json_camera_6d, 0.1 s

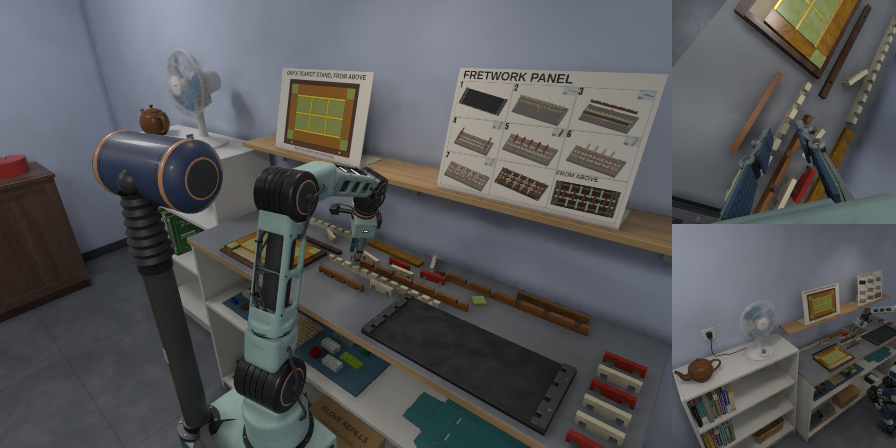R 58 89 1236, -11 68 73, -8 -73 67, 40. Base. Camera 694, -4 -90 -43
{"arm": {"position": [0.058, 0.089, 1.236], "rotation": [-0.991, -0.017, -0.132, -0.077, -0.734, 0.674], "gripper": 0.040}, "base": [0.000, 0.000, 0.000]}

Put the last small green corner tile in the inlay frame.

{"arm": {"position": [0.107, 0.096, 1.216], "rotation": [-0.956, 0.147, -0.254, -0.280, -0.718, 0.637], "gripper": 0.041}, "base": [0.000, 0.000, 0.000]}
